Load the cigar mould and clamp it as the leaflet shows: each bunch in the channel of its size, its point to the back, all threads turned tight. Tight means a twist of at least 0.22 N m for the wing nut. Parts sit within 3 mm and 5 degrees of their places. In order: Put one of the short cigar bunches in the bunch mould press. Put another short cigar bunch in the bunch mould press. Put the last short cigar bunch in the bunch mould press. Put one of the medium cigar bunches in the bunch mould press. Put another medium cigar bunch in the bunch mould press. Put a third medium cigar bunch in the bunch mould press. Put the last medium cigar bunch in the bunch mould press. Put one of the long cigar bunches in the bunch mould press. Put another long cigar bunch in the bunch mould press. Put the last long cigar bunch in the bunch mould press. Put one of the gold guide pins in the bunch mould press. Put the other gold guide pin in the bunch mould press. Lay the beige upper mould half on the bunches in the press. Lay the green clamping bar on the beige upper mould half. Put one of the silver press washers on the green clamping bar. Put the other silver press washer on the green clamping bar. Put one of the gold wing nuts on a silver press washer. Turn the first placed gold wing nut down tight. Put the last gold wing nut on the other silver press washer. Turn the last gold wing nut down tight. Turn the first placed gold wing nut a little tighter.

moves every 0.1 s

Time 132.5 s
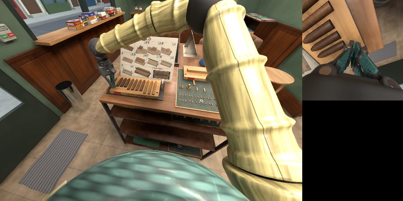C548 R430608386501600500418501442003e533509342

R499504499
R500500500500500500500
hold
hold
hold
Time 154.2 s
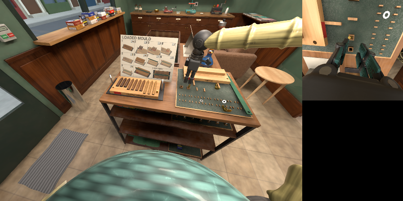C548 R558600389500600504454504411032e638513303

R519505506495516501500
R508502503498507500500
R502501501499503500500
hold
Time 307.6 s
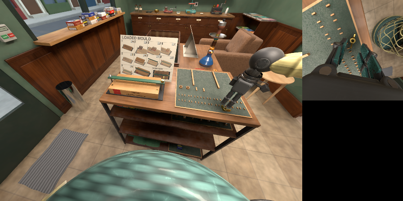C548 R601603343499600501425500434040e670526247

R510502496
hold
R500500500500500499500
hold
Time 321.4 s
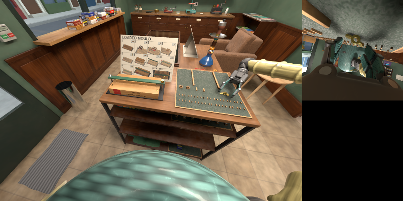C548 R617611372436547439569499428064e661547293

R499497500502503498503
R499495500505506495508
R500491500507512492500
R499490500508519489504
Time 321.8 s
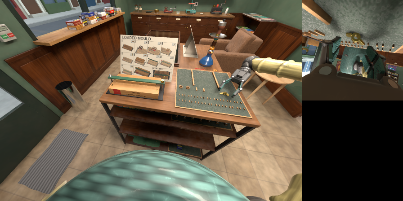C548 R617609372434555448562499421072e664545287

R499489501509527485500
R499490501509533482500
R499492500507537481500
R499495501504539481500
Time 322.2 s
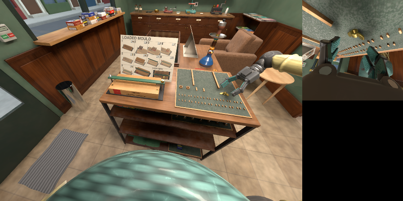C548 R616606373434573481526499404076e672542264

R499496501502539482500
R498497500500537484500e503489467
R498497500498537486500
R499497500497537490500
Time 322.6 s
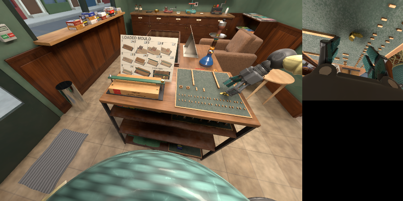C548 R616605373458589517462500407076e673537249

R499498500497537494500
R499499500499537498500
R499499500503537501500
R499499499506535503500
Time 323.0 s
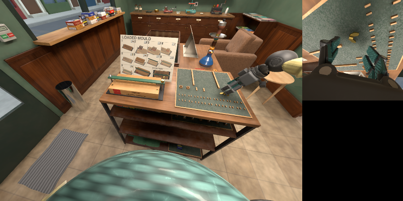C548 R616605373474591532423500436076e673532242

R499499499508532504500
R498499500509530503500e502501486
R498499500510529503500e507518489
R499500500511528502500e510532495
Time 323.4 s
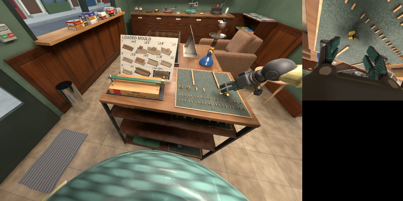C548 R616604373490585551402501480076e674535236

R501500500511528500500e509532502
R501500500512529499500e506525509
R499500500513529497500e499503520
R499500500513529496500
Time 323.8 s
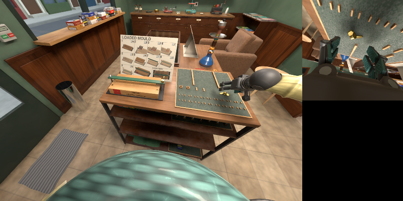C548 R616605372519573565404500528076e676544240

R499500500513529495500
R499501500513528493500
R499501500513526491500
R499501500510519491500e477471549
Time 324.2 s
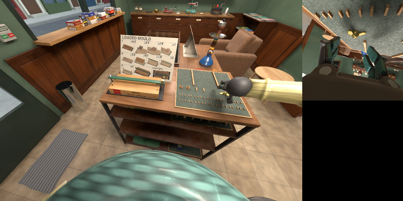C548 R616605372549560564421499561076e669531260

R499501500506512493500
R500501499503506496500
hold
R500500500
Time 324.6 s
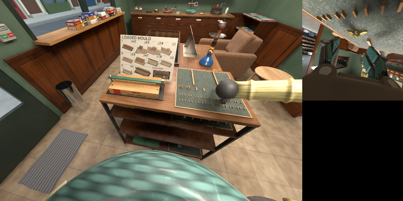C548 R616605372563549560431500572076e664526269

hold
hold
hold
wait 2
R500500500
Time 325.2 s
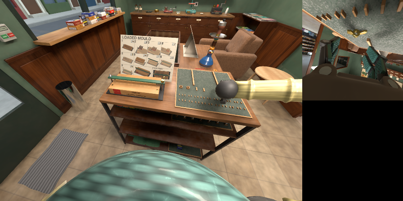C548 R616605372563550560431500572076e664525269

R501500499
hold
hold
hold
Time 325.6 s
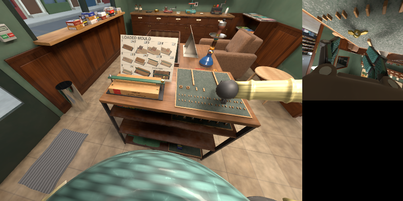C548 R617605372563550560431500572076e665526269

R499504500500500500487
R498510499500499500500
R498516498
R499519498
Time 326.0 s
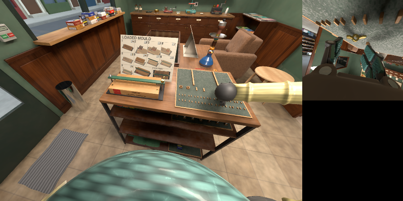C548 R616610371562550560430500572063e665527270

R499514500
R499509500
hold
hold
